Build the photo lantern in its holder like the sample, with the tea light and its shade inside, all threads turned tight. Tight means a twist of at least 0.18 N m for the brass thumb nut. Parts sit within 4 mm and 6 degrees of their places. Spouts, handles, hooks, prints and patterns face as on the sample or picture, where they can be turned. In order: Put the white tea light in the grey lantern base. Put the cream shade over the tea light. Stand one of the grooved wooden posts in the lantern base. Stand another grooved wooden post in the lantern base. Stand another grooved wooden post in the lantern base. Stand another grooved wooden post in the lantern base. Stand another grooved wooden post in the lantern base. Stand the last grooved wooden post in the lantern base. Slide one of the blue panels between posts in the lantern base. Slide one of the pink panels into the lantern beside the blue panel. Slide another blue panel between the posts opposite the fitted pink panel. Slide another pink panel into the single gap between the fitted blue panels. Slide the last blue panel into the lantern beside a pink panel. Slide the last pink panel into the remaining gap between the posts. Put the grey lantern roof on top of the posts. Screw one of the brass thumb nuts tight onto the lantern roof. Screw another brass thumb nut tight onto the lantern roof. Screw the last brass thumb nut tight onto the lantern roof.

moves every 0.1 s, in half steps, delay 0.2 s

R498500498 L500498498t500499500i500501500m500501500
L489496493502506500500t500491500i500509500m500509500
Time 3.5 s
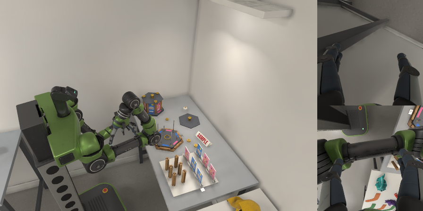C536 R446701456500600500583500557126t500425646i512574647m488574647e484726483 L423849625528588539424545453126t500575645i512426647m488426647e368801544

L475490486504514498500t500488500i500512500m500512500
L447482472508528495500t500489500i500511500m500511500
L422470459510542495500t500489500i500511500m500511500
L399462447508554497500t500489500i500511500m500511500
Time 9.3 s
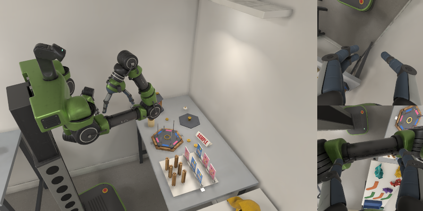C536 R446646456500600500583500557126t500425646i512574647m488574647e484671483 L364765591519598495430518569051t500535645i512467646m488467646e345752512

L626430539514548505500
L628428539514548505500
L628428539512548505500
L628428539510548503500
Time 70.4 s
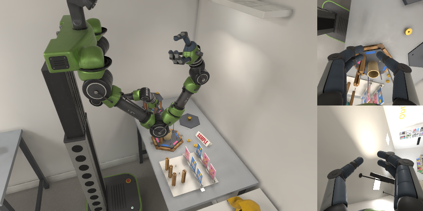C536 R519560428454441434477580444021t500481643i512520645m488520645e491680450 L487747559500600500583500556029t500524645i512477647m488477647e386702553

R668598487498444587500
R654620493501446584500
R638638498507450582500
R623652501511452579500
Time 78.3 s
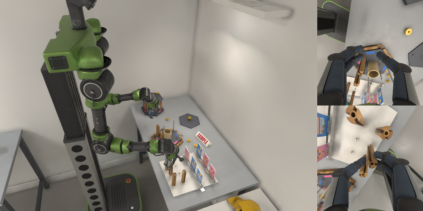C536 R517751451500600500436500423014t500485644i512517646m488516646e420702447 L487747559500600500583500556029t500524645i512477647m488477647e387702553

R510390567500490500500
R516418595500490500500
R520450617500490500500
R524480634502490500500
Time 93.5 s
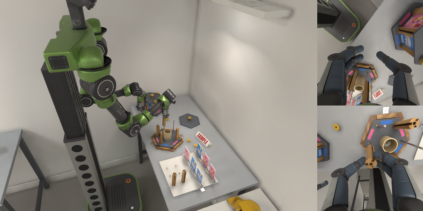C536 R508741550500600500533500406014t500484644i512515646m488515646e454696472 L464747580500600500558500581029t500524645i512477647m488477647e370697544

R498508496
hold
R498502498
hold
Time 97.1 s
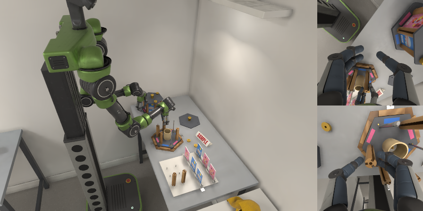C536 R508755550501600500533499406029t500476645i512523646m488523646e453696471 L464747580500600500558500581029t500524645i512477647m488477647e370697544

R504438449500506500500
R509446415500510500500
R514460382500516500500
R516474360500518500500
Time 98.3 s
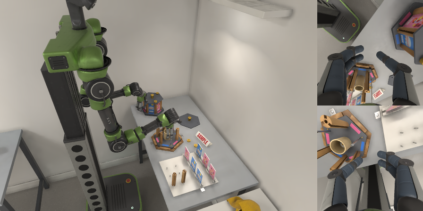C536 R514743497500600500509500400034t500474646i512525646m488525646e436703448 L464747580500600500558500581029t500524645i512477647m488477647e370697544

R517514348500520500500
R517512348498520500500
R517512348498520500500
R517514352498520500500
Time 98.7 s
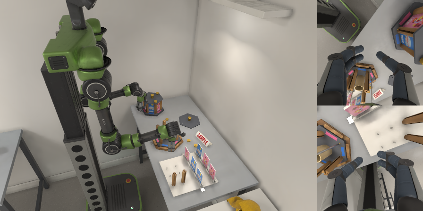C536 R517745471500600501498501400034t500474646i512525646m488525646e432703446 L464747580500600500558500581029t500524645i512477647m488477647e370697544

R518518356498518500500
R515522374498516500500
R511528401498512500500
R508528435498508500500
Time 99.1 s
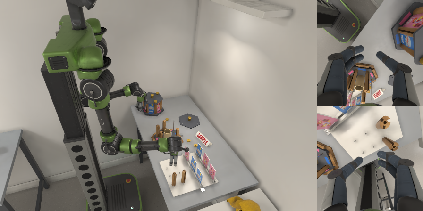C536 R520747446500600501487501401034t500474646i512525646m488525646e435703444 L464747580500600500558500581029t500524645i512477647m488477647e370697544

R503524468
R501514488
hold
hold
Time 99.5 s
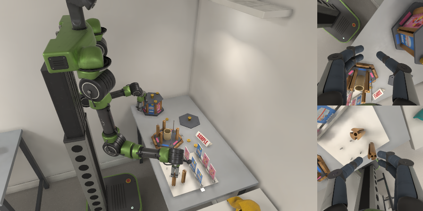C536 R522752435499600501482501402034t500474646i512525646m488525646e437703443 L464747580500600501558500581029t500524645i512477647m488477647e370697545

hold
hold
hold
hold
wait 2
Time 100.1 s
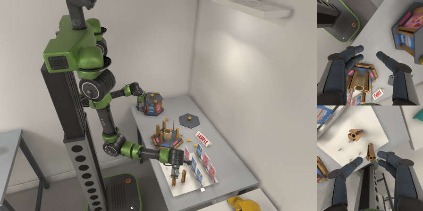C536 R522752435500600500482500402034t500474646i512525646m488525646e437703443 L464747580500600500558500581029t500524645i512477647m488477647e370697545

hold
hold
hold
R496500502
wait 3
R496508502500502498500
R494520503
R492534505
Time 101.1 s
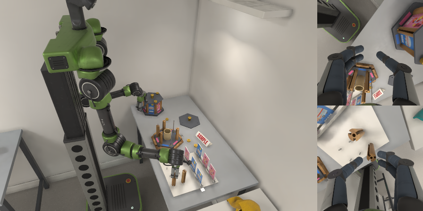C536 R522753435500600500482500402034t500474646i512525646m488525646e436703443 L464747580500600500558500581029t500524645i512477647m488477647e370697545

R494540503t500504500i500496500m500497500
R496532502t500512500i500489500m500489500
R498518500i500489500
Rt500505500i500495500m500490500
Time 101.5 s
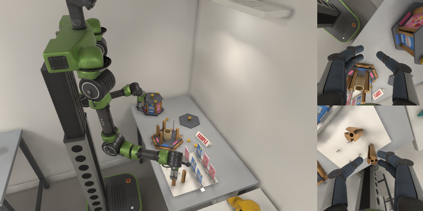C536 R521759436500600500481500402027t500478646i512521646m488522646e435703444 L464747580500600500558500581029t500524645i512477647m488477647e370697545

R498502500t500501499m500500499
Rt500509496i500494498m500495498
Rt500518492i500488495m500489495
Rt500522489i500483493m500484494
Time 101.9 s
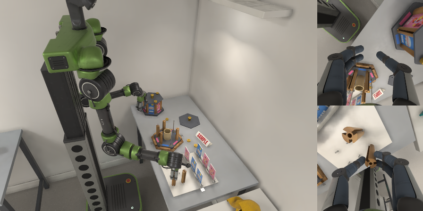C536 R521760436500600500481500402018t500483645i512517647m488518646e435703444 L464747580500600500558500581029t500524645i512477647m488477647e370697545

Rt500520490
Ri500483493m500483494
Rt500519491
hold
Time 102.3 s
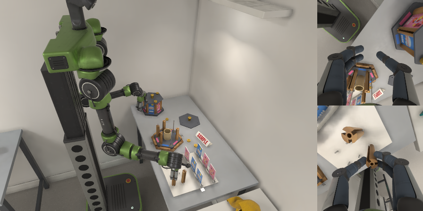C536 R521760436500600500481500402014t500485644i512516646m488517646e435703444 L464747580500600501558500581029t500524645i512477647m488477647e370697545

hold
R498490500
R498480502
R497466508
R498454520500498500500
R500444548500496500500
R503440578500492500500
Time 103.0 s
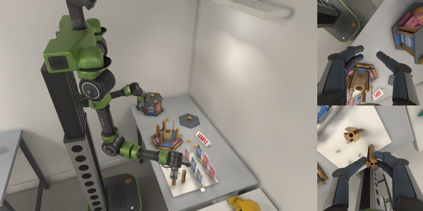C536 R521757436500600500481500402014t500485644i512516646m488517646e435703444 L464747580500600501558500581029t500524645i512477647m488477647e370697545

R503440606500488500500
R503440624502484500500
R503440632502484500500
R504440634502484500500
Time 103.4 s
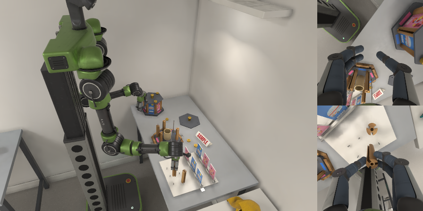C536 R522747450500600499486499401014t500485644i512516646m488517646e435703445 L464747580500600501558500581029t500524645i512477647m488477647e370697545

R504440636502484500500
R504440636502484500500
R504440636502484500500t500518492i500483493m500483493
R504442636502484500500
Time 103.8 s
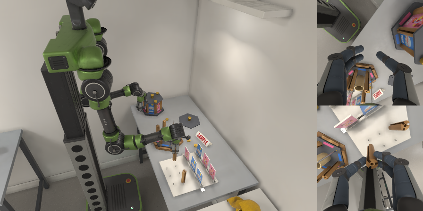C536 R523737473501600499496499400014t500485644i512516646m488517646e440702447 L464747580500600501558500581029t500524645i512477647m488477647e370697545

R504442636502484500500
R504442638502484500500
R504446638502484500500
R502454640502484500500
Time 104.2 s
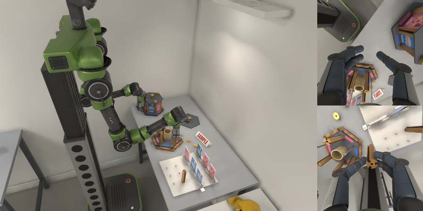C536 R524727496501600499505499400014t500485644i512516646m488517646e450700453 L464747580500600501558500581029t500524645i512477647m488477647e370697545

R502466642502484500500
R502478642502482500500
R504488640502484500500
R504494634502484500500
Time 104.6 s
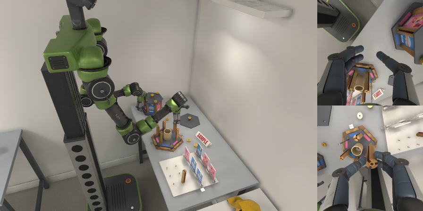C536 R525720521500600500515500401014t500485644i512516646m488517646e460696464 L464747580500600501558500581029t500524645i512477647m488477647e370697545

R504502610502488500500
R501508582502490500500
R500510546
R500508520
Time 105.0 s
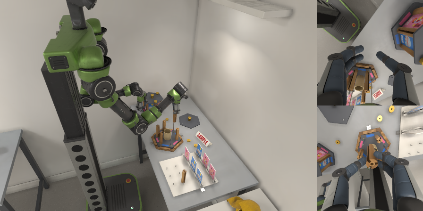C536 R526719543500600500524500403014t500485644i512516646m488517646e466690475 L464747581500600500558500581029t500524645i512477647m488477647e370697545

hold
hold
R498500496
hold
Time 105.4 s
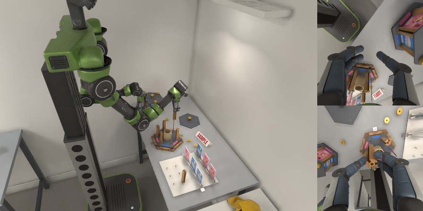C536 R526721547500600500525500403014t500485644i512516646m488517646e467689477 L464747580500600500558500581029t500524645i512477647m488477647e370697544

hold
hold
hold
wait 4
Rt500517493i500482492m500482492
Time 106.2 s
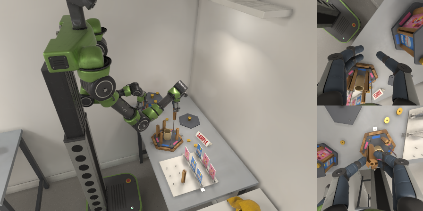C536 R526721547500600501525500403014t500485644i512516646m488517646e467689477 L464747580500600500558500581029t500524645i512477647m488477647e370697544

R498498496
hold
hold
hold
hold
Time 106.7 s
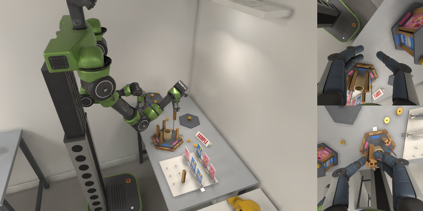C536 R526721547500600501525500403014t500485644i512516646m488517646e467690476 L464747580500600500558500581029t500524645i512477647m488477647e370697544

R498502498498498500500
R498506500498496502500
R496508500498496502500
R496510500498496502500
R496510500
R498512498
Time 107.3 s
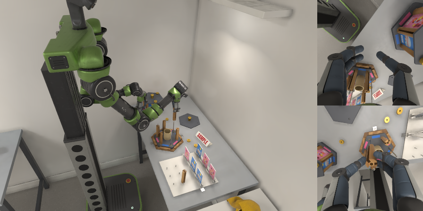C536 R526722547499600499527500404014t500485644i512516646m488517646e467689477 L464747580500600500558500581029t500524645i512477647m488477647e370697544

R500510496
R499510494502500500500
R498500498500500500500
R496500500500500500500
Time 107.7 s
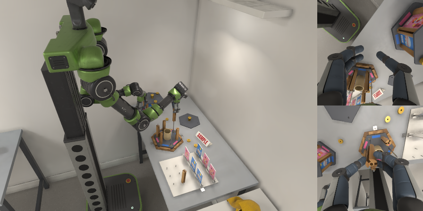C536 R526724547499600499528499404014t500485644i512516646m488517646e467689477 L464747580500600500558500581029t500524645i512477647m488477647e370697544

hold
hold
hold
hold
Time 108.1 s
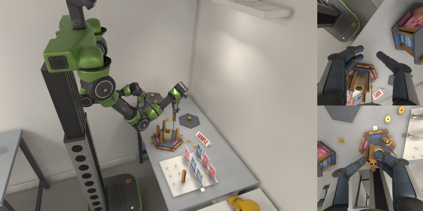C536 R526724547499600499528499404014t500485644i512516646m488517645e467689477 L464747580500600500558500581029t500524645i512477647m488477647e370697544

R498502498
R498500500502500500500
R498498500
R500496500502500502500
R500494498502500502500
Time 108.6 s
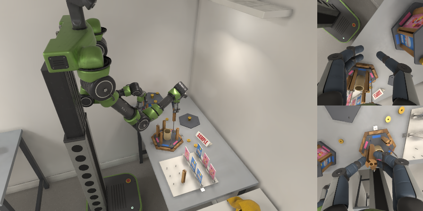C536 R526724548499600500528500404014t500484645i512516646m488516645e467689477 L463747580500600500558500581029t500524645i512477647m488477647e370697544

R500496498
R500500498504500502500
R498504498
R498508498
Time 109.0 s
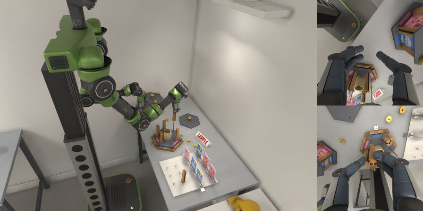C536 R526724548498600501528501404014t500484645i512516646m488516645e467689477 L464747580500600500558500581029t500524645i512477647m488477647e370697544

R500510500500500500500
R502510500498500502500
R506508501
R506508501498500504500
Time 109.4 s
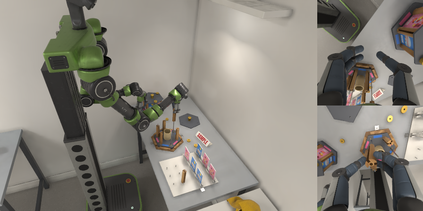C536 R526725548497600501528502404014t500484645i512516646m488516645e468689477 L464747580500600500558500581029t500524645i512477647m488477647e370697544

R506508499
R502510498500500504500
R500510498
R498508498500500500500
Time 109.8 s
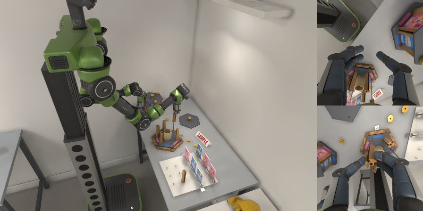C536 R527727548495600501528502404014t500484645i512516646m488516645e469688478 L464747580500600500558500581029t500524645i512477647m488477647e370697544

hold
hold
hold
R498500498
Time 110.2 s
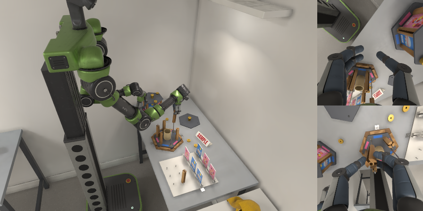C536 R527728548495600500528502404014t500484645i512516646m488516645e469688478 L464747580500600500558500581029t500524645i512477647m488477647e370697544

R496508496502500498500
R494520495502500496500
R492538495501500494500
R492554495501500494500
R492570497
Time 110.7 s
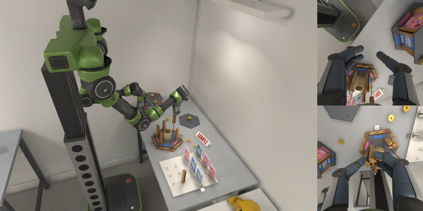C536 R527731548496600501528502404014t500484645i512516646m488516645e467689476 L464747580500600500558500581029t500524645i512477647m488477647e370697544

R496580498
R498584498
R498582498
R498572498
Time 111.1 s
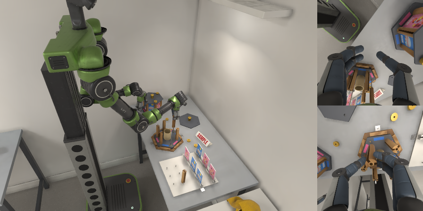C536 R526744548498600501528502404014t500484645i512516646m488517645e465691475 L463747580500600500558500581029t500524645i512477647m488477647e370697544

R498558500
R500538500
R500520500
hold
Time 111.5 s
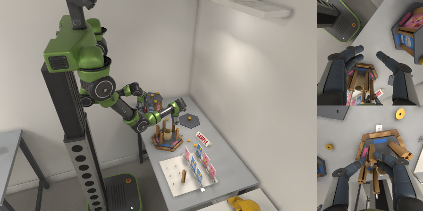C536 R526755547498600501528502404014t500485645i512516646m488517645e466690475 L464747580500600500558500581029t500524645i512477647m488477647e370697544

hold
hold
hold
hold
hold
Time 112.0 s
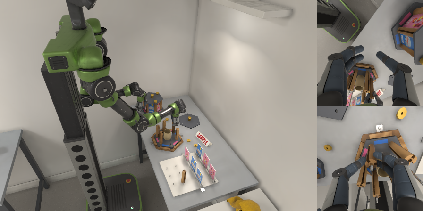C536 R526756548498600501528502404016t500484645i512516646m488518646e466690475 L463747580500600500558500581029t500524645i512477647m488477647e370697544

hold
Rt500511496i500490496m500490496
Rt500502500i500498500m500498500
Rt500499500i500501500m500501500
Rt500497500i500502500m500502500
Rt500496500i500503500m500503500
Ri500503500m500503500
Ri500503500
Ri500501500
